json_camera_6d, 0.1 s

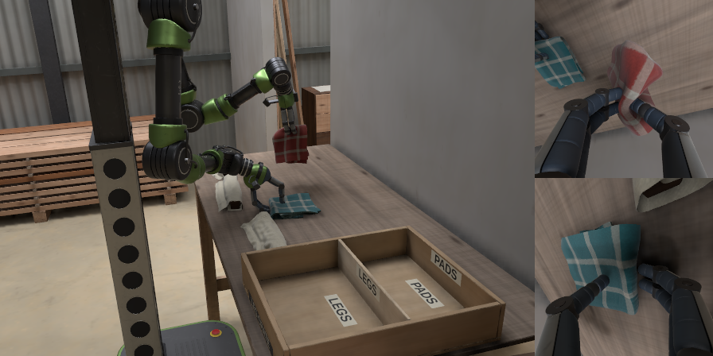R 21 86 1645, 49 80 33, -87 48 12, 40, tips 0 -29 145, 12 28 147, -12 28 147. L 88 -175 1797, 18 93 32, 18 -35 92, 6, tips 0 14 144, 12 -9 146, -12 -9 146. Base. Camera 685, -4 -94 -35
{"right": {"position": [0.021, 0.086, 1.645], "rotation": [0.067, 0.345, -0.936, -0.868, 0.483, 0.116], "gripper": 0.040, "thumb": [0.000, -0.029, 0.145], "index": [0.012, 0.028, 0.147], "middle": [-0.012, 0.028, 0.147]}, "left": {"position": [0.088, -0.175, 1.797], "rotation": [-0.968, 0.105, 0.228, 0.179, -0.352, 0.919], "gripper": 0.006, "thumb": [0.000, 0.014, 0.144], "index": [0.012, -0.009, 0.146], "middle": [-0.012, -0.009, 0.146]}, "base": [0.000, 0.000, 0.000]}

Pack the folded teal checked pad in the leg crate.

{"right": {"position": [0.021, 0.086, 1.645], "rotation": [0.067, 0.345, -0.936, -0.868, 0.483, 0.116], "gripper": 0.030, "thumb": [0.000, -0.024, 0.145], "index": [0.012, 0.022, 0.147], "middle": [-0.012, 0.022, 0.147]}, "left": {"position": [0.089, -0.175, 1.797], "rotation": [-0.968, 0.105, 0.230, 0.180, -0.352, 0.919], "gripper": 0.000, "thumb": [0.000, 0.002, 0.139], "index": [0.012, 0.000, 0.142], "middle": [-0.012, 0.002, 0.142]}, "base": [0.000, 0.000, 0.000]}
